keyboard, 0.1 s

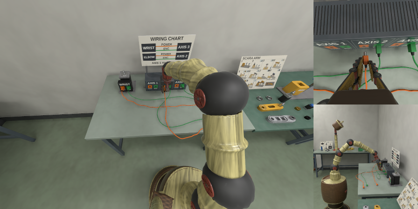R 68 627 625, -2 95 32, 100 0 6, 19. Camera 702, 0 80 60, 100 0 0

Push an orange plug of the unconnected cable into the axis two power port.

> a1 w2 x19
